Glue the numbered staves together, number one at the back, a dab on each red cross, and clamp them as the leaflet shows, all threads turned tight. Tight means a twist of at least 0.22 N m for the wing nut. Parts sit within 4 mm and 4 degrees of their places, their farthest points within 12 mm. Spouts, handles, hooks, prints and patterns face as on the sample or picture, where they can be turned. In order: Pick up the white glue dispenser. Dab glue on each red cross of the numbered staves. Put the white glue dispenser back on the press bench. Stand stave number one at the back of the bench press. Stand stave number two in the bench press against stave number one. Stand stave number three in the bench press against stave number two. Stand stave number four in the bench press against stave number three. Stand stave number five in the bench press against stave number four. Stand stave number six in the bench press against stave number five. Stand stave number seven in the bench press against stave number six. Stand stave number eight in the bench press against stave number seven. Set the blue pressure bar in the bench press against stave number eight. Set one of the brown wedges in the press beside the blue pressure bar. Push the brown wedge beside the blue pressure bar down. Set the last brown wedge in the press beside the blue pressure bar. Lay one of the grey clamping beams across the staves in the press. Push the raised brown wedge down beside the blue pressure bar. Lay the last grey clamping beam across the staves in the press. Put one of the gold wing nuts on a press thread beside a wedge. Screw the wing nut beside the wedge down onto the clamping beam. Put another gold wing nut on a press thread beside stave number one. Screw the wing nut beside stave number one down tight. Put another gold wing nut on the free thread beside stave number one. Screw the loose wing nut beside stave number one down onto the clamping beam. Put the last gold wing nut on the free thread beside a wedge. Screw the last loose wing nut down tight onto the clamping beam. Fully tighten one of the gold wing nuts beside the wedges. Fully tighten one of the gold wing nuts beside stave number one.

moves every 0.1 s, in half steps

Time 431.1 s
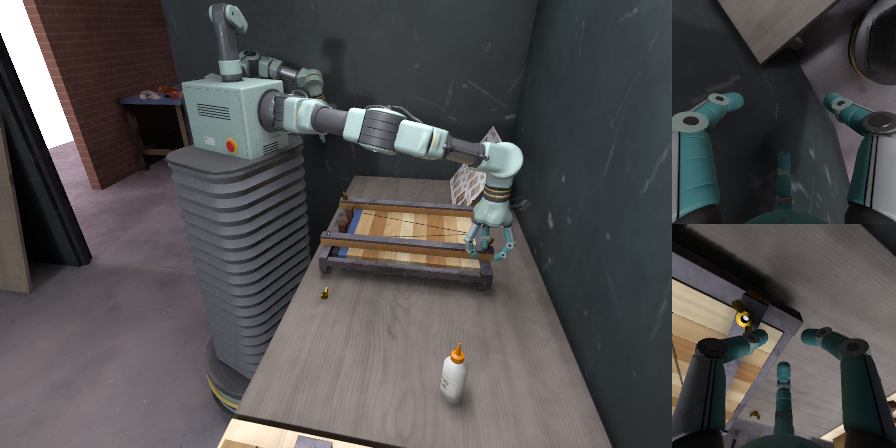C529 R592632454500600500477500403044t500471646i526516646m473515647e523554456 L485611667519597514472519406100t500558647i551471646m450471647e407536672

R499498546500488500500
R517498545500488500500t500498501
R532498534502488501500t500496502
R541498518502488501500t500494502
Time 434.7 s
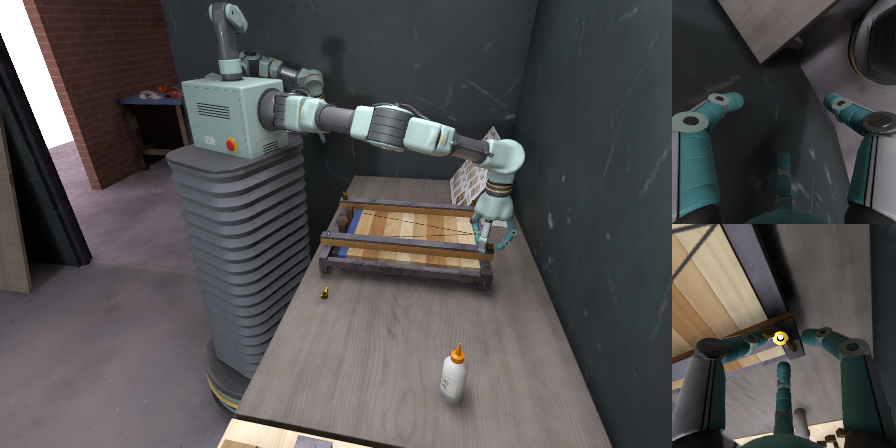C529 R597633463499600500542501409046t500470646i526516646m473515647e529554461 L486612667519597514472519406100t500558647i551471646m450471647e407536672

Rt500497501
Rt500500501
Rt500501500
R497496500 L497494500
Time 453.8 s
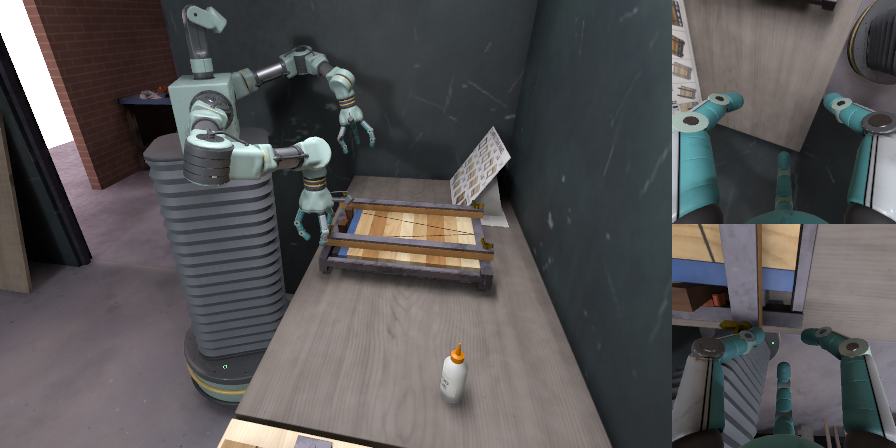C529 R483633479500600500438500421047t500467647i527515646m473515646e433559431 L518606606524597497415519451100t500558647i551471646m450471647e463533664

R478496551500512500500t500504499
R499498552500510500500
R519498546500510500500t500500501
R534498528500510500500t500498501
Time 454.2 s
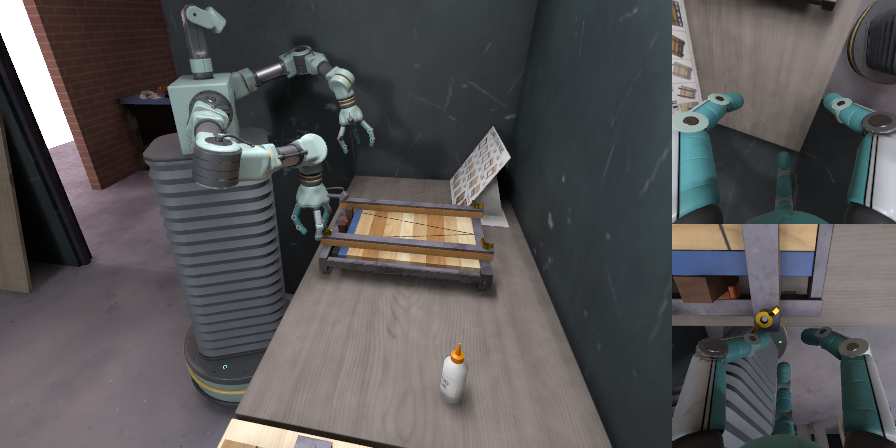C529 R482633487500600500432500426043t500474645i527515646m473515646e439562433 L518606606524597497415519451100t500558647i551471646m450471647e463533664

R541498512500510500500t500496502
R533500509t500494502
R521502513t500493502
R511500513t500494501
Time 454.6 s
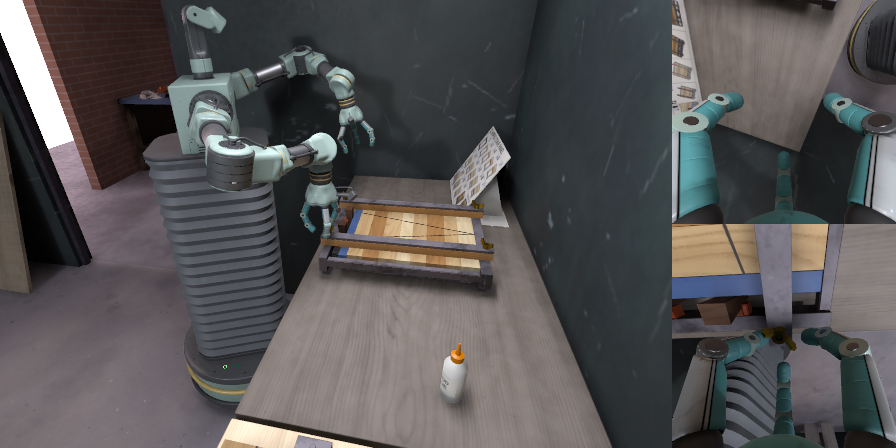C529 R487633489500600500429500429045t500471646i527515646m473515646e444564435 L518607606524597497415519451100t500558647i551471646m450471647e463533664

R504498508t500495501
hold
Rt500501500
hold
Rt500502499
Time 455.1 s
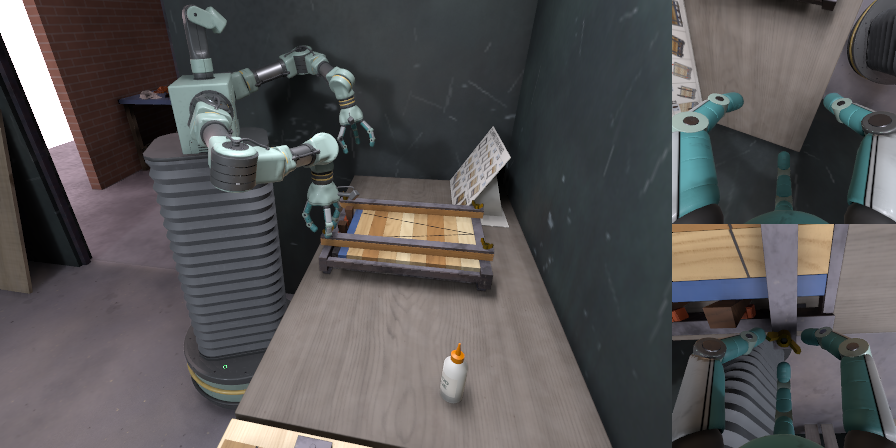C529 R488634490500600500429500429047t500468647i527515646m473515646e445565435 L518606606524597497415519451100t500558647i551471646m450471647e463533664

R497496500500494500500
R496496499500466500500t500501500
R494496498500442500500
R494496498500448500500
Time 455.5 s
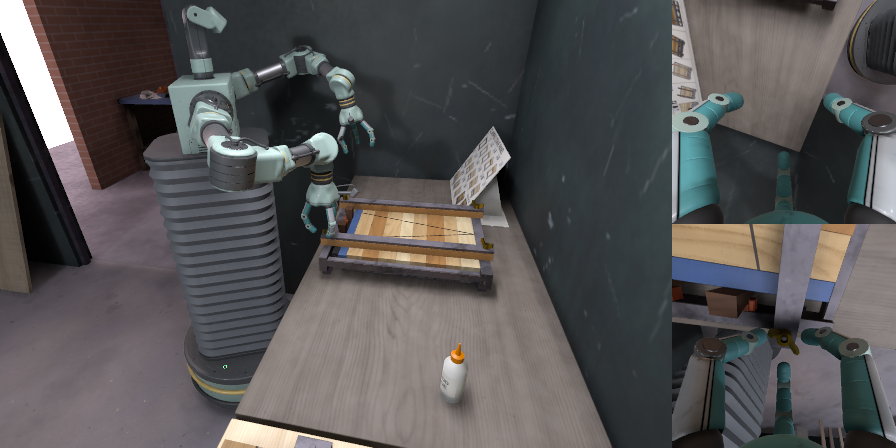C529 R488633489500600500448500415046t500469647i527515646m473515646e444564435 L518606606524597497415519451100t500558647i551471646m450471647e463533664

hold
hold
hold
Rt500505500i497498501m503499501
Rt500511500i491495501m510495501
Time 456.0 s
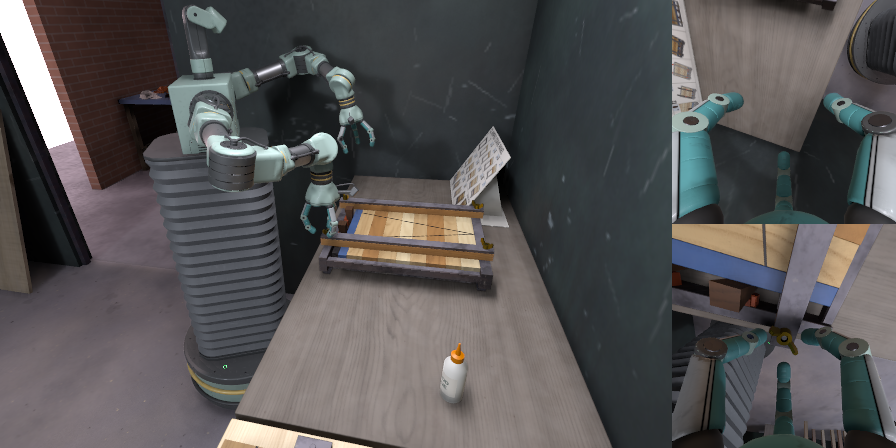C529 R488633489500600500453500412045t500470647i526515647m473515646e444564435 L518606606524597497415519451100t500558647i551471646m450471647e463533664

Rt500511496i487493495m512493495
Rt500503500i497498500m502499500
Rt500502500i496498499m503498499
Rt500516493i480488489m520488489
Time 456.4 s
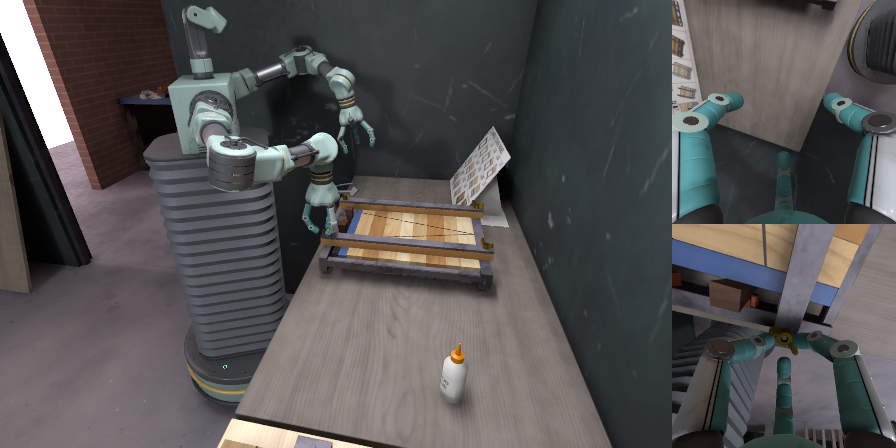C529 R488633489500600500453500412028t500478646i518511646m481511646e444564435 L518606606524597497415519451100t500558647i551471646m450471647e463533664

Rt500501501i499499501m501500501
Rt500506497i491495495m508496496
R495498504t500504498i489493494m503498499
Rt500505498i491494495m505497498
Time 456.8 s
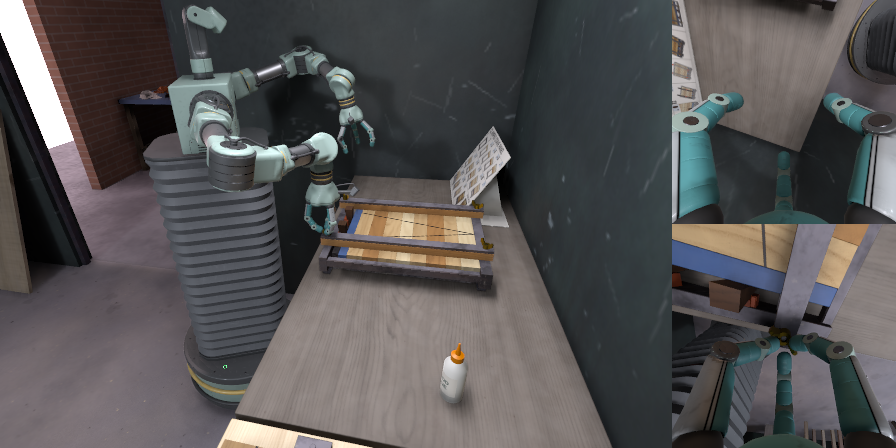C529 R488633489500600500453500412010t500487643i513508644m492505641e444564435 L518606606524597497415519451100t500558647i551471646m450471647e463533664

R495498504500504500500t500501501i494496498m499500501
R496498505500528500500t500499502i497497499m495503503
R497498508499556502500t500498501i498498499m494504503
R497500510499576502500t500497502i498499500m494503503e514504505
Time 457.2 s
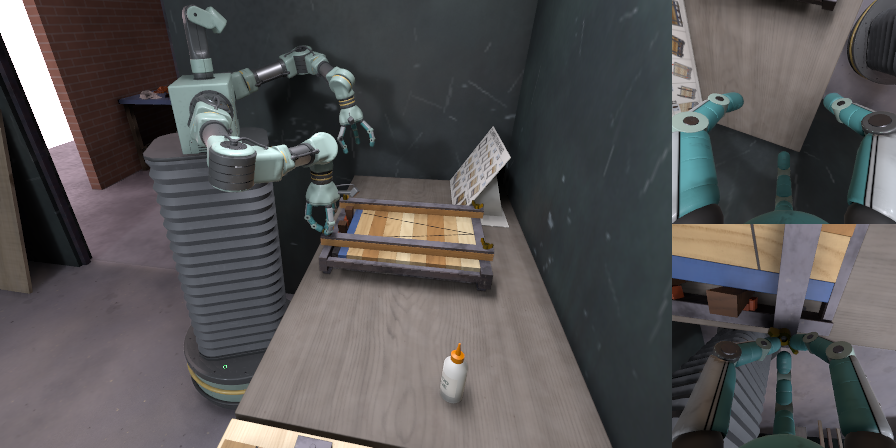C529 R488633490500600500440500420013t500487644i515508646m490506643e444564435 L518606606524597497415519451100t500558647i551471646m450471647e463533664

R499500509500580500500t500497501i498500499m495502502e512502507
R499500509500582500500t500496502i498500500m496502502e511502505
R500500507500582500500
R502500507500582500500i498501500
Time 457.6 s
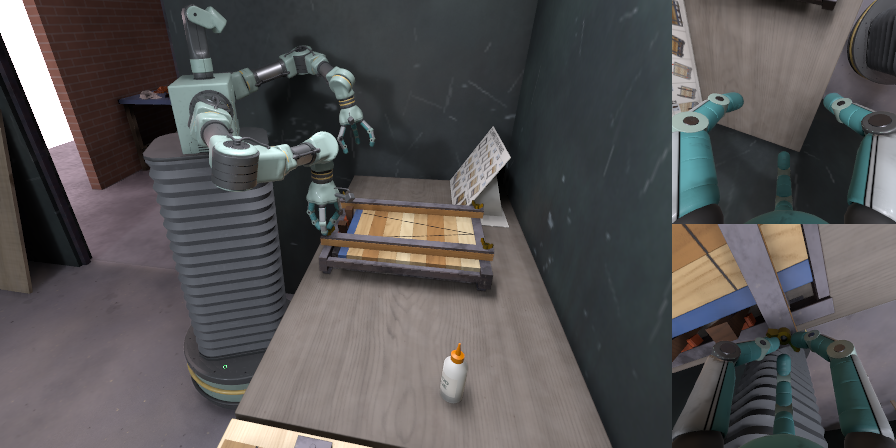C529 R488633491500600500408500461019t500485645i518508646m485509645e445564436 L518606606524597497415519451100t500558647i551471646m450471647e463533664

R502500507500582500500t500497501
R502500507499582502500m499501500
R502500504499582502500t500497501
R503500502500582500500
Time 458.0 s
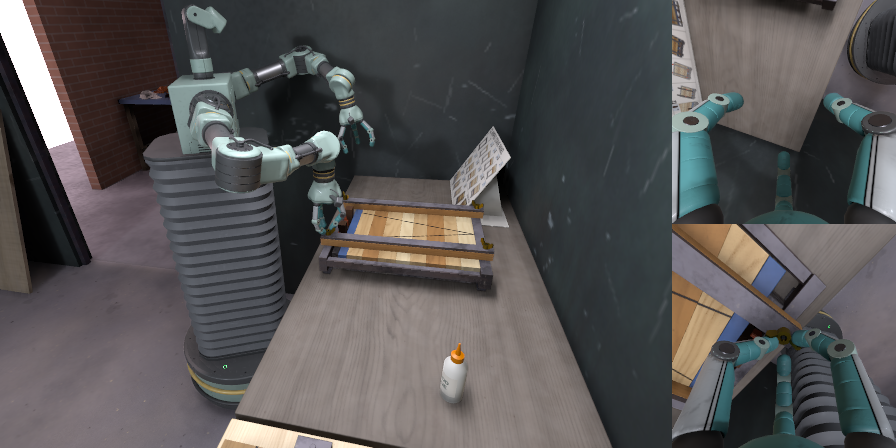C529 R489633492500600500401500512021t500484645i519508647m484509646e447566436 L518606606524597497415519451100t500558647i551471646m450471647e463533664

R503500502500582500500i496502499
R503500500500582500500
R503500500500578500500
R501500498500554500500t500497501
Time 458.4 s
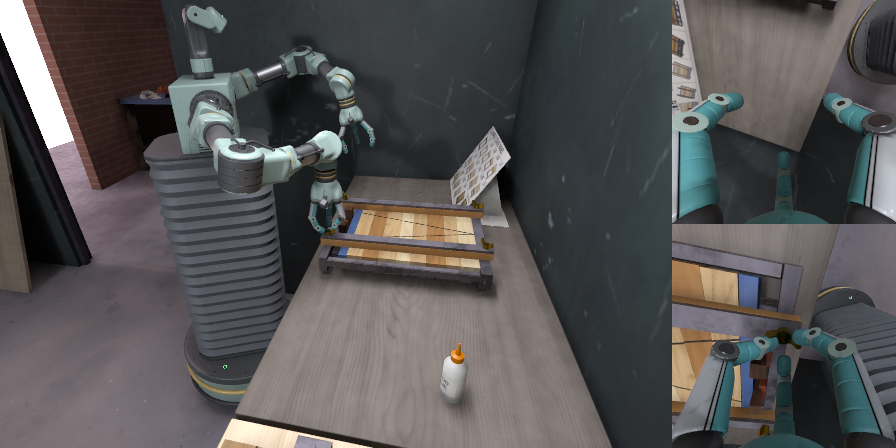C529 R491633492500600500419500559022t500484645i521507647m483510646e447567437 L518607607524597497415519450100t500558647i551471646m450471647e463533664

hold
Ri493503499
R494500498t500499500i491501498m502499499
Rt500500501i491500497m503498499
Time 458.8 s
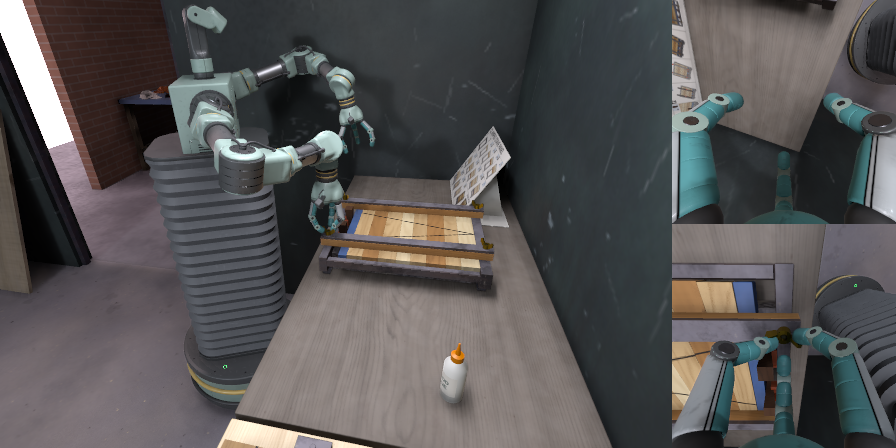C529 R491633492500600500426500567023t500484645i522507647m484509645e448567437 L518607606524597497415519451100t500558647i551471646m450471647e463533664

R495500496500518500500i490500497
R498500496500546500500t500501500m503498499
R498500496502556501500t500499500i491500498m501500500
R495500496500538503500i492501498m499501500
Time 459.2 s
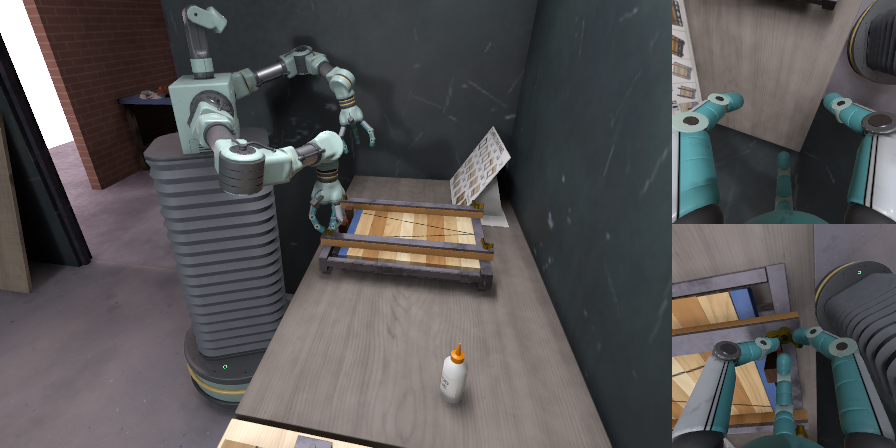C529 R492633492500600500441500580019t500485645i522507647m487508645e448567437 L518607606524597497415519451100t500558647i551471646m450471647e463533664

R491500499499502502500t500497501m498501501
R488500499500466500500i492502498m497501501
R487500501500444500500i493502499m498501501
R487498501500436500500t500497501
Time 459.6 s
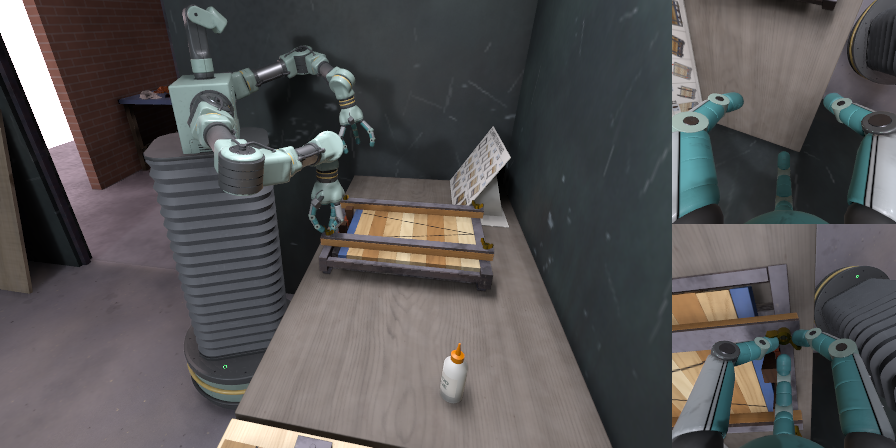C529 R491633492500600500430500571020t500484645i519508646m484509645e447567437 L518606606524597497415519451100t500558647i551471646m450471647e463533664

R490482500500448500500i497500500m499501501
R494456501500470500500i499500500
R500448517500468500500i500501500
R507464545500438500500t500498501i501502501m499501501e543498522
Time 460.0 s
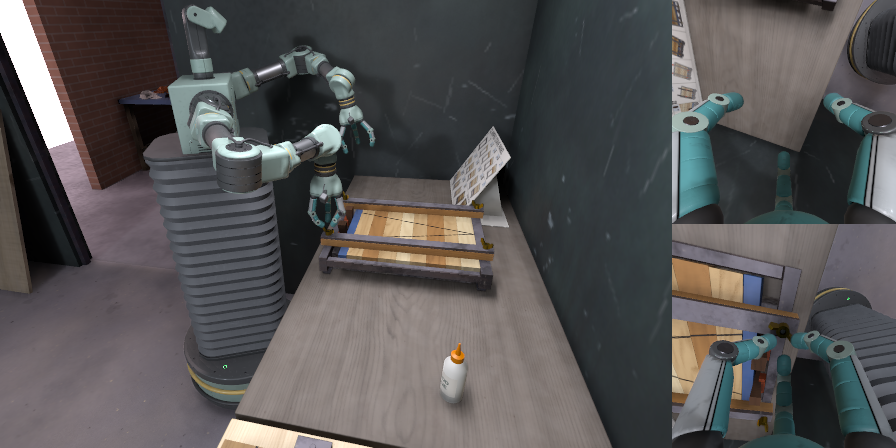C529 R490627492500600500413500550021t500482646i516509646m484510646e447565437 L518606606524597497415519451100t500558647i551471646m450471647e463533664

R512486568500406500500i501502500
R517496579500390500500i501501500m499500500
R515498581500388500500
R515498581500388500500
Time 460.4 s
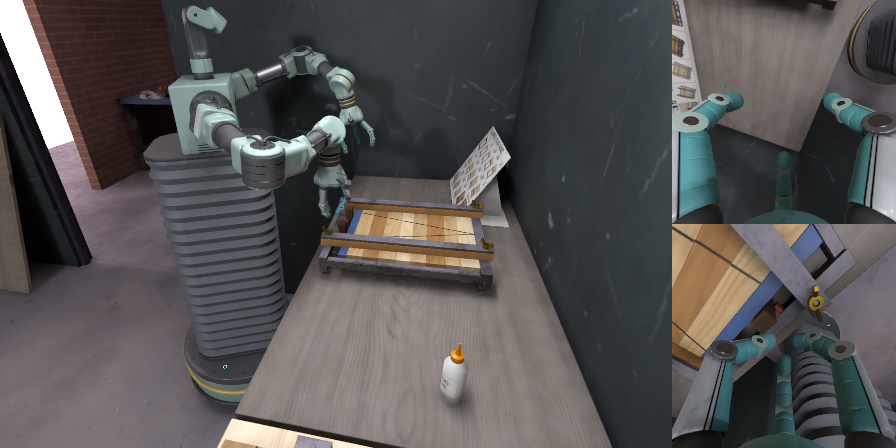C529 R493626506500600500401500486024t500480647i517510646m483510647e460567444 L518607606524597497415519450100t500558647i551471646m450471647e463533664

R514496579500388500500
R515496578501386498500
R515496578501386498500
R514498579500386500500
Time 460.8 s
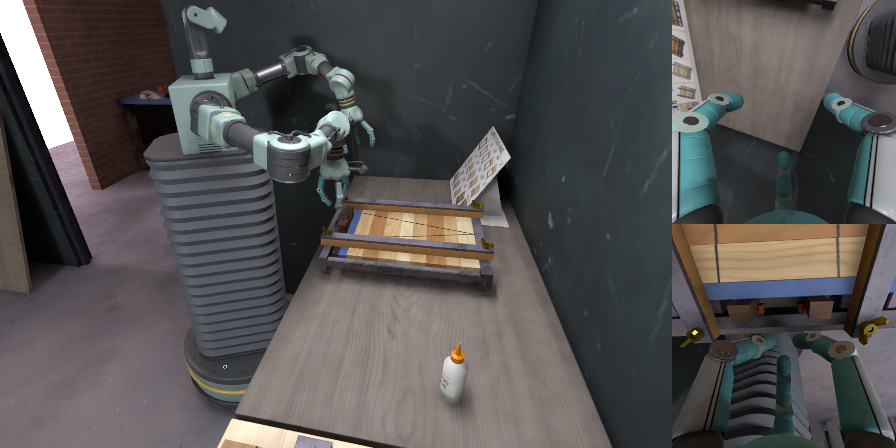C529 R497626521500600500436500423024t500480647i517510646m482510647e472567455 L518606606524597497415519451100t500558647i551471646m450471647e463533664

R515498581500388500500
R517498579500388500500
R515498578503388500500
R514498579503388500500
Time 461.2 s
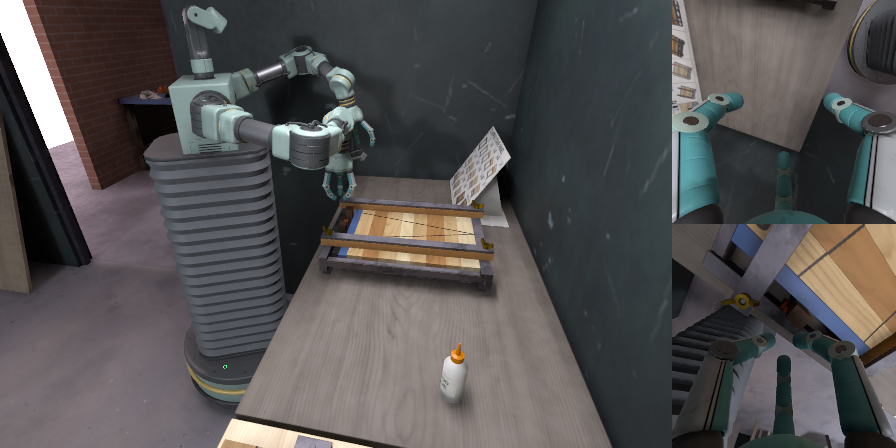C529 R500626536500600500505500400024t500480647i517510646m482510647e483564468 L518607606524597497415519451100t500558647i551471646m450471647e463533664

R513498574501396498500
R511498563500412500500
R507498542500438500500
R502498521500468500500
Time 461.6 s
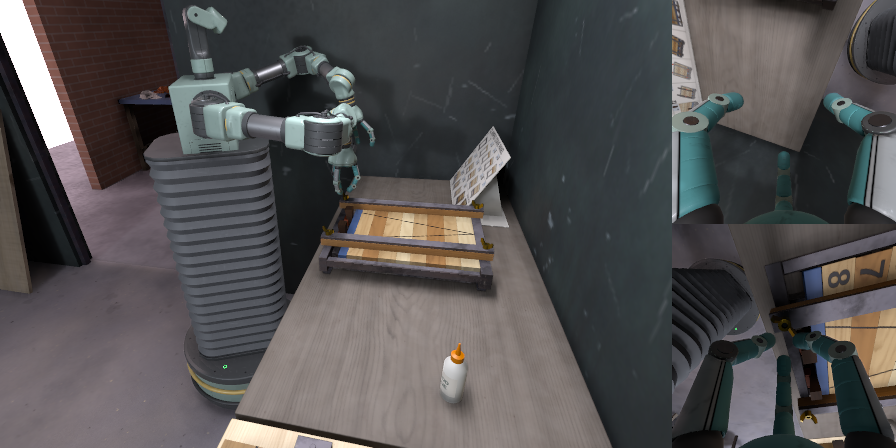C529 R502626548499600500559500419024t500480647i517510646m482510647e490561479 L518607607524597497415519451100t500558647i551471646m450471647e463533664

hold
hold
hold
hold
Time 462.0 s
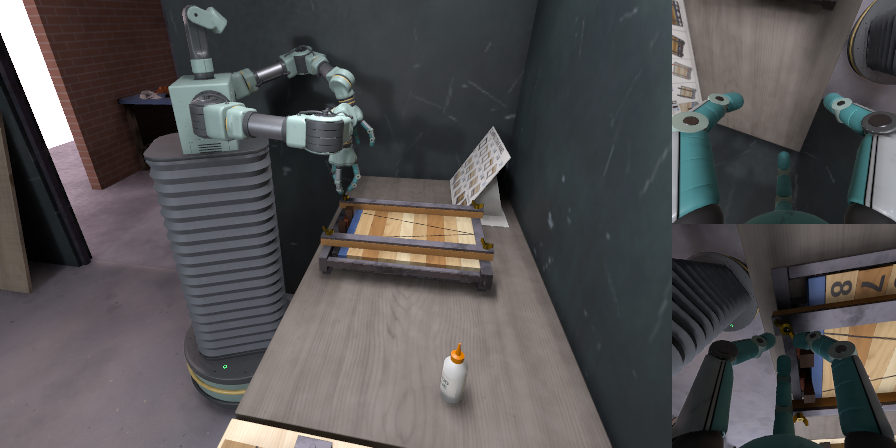C529 R502626548500600500563500422024t500480647i517510646m482510647e490561480 L518606606524597497415519451100t500558647i551471646m450471647e463533664

hold
R498504499501506498500
R500512497501512498500
R500522497501512498500
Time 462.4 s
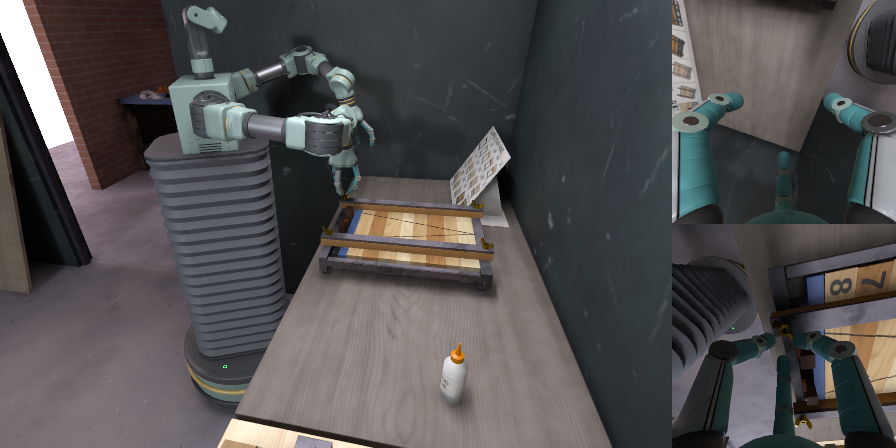C529 R503628548500600501559500420024t500480647i517510646m482510647e490562479 L518606607524597497415519451100t500558647i551471646m450471647e463533664

R498528499
R497526500
R497518500500504500500
R496508502500528500500
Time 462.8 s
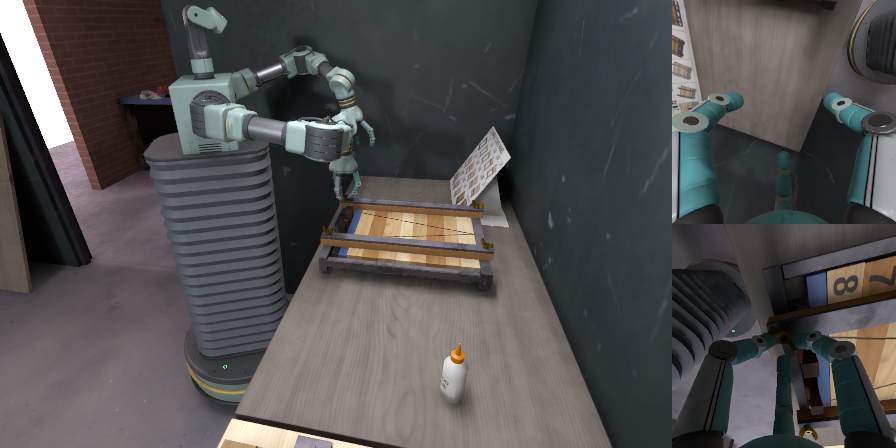C529 R503633548500600501556501417024t500480647i517510646m482510647e489565479 L518606606524597497415519451100t500558647i551471646m450471647e463533664

R492502504500556500500
R491498506500574500500
R491498506500580500500
R494498505500580500500
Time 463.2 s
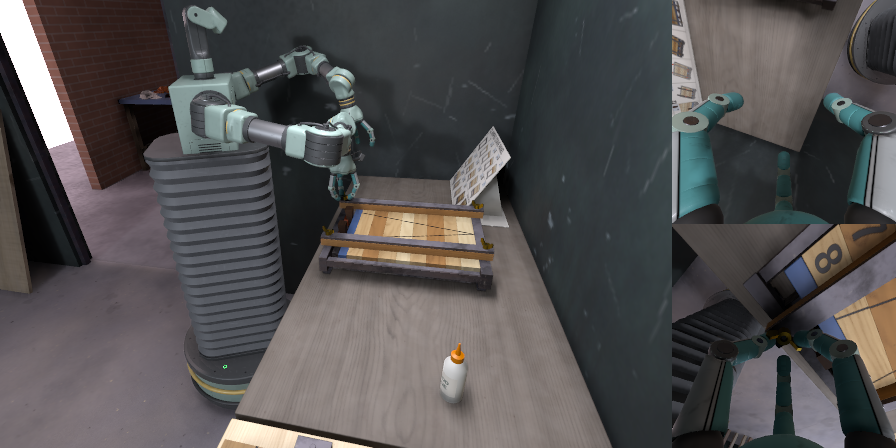C529 R502633548500600501513501401026t500480647i520510647m482510647e489568479 L518606606524597497415519451100t500558647i551471646m450471647e463533664

R495498506500580500500i497500500
R497498508500580500500i496500500
R497498508500580500500
R498498506500580500500i495501499
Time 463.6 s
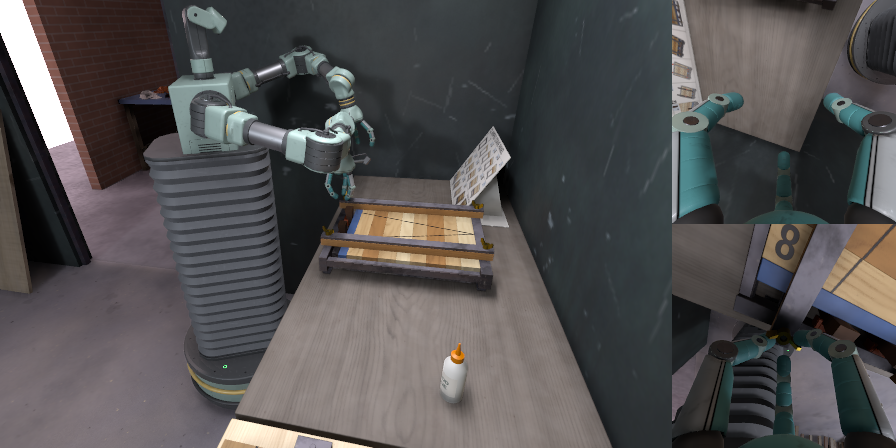C529 R501633550500600500462501407026t500480647i520510648m482510647e489572480 L518606607524597497415519451100t500558647i551471646m450471647e463533664

R500498507500582500500
R500498507500582500500i494501498
R501498506500582500500
R502498504500580500500t500499500
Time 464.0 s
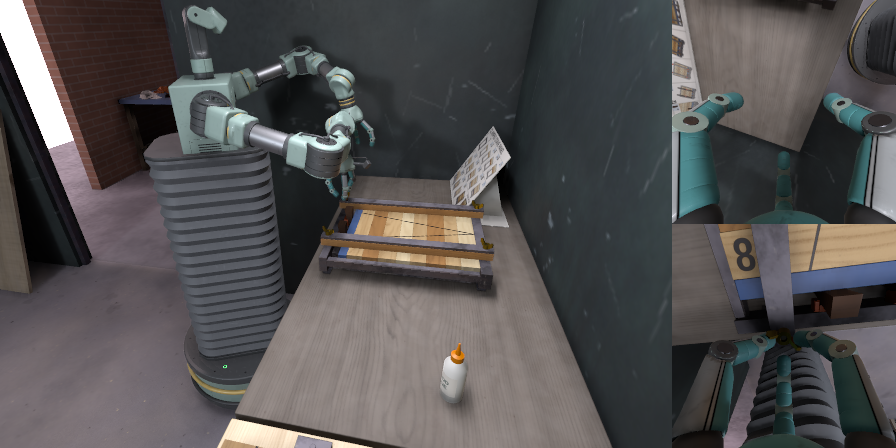C529 R501633551501600500421501439025t500480647i520510647m482510647e489576482 L518607607524597497415519451100t500558647i551471646m450471647e463533664

R502498504500576500500i493501498
R502498501500552500500
R500498500500526500500
Ri492501497
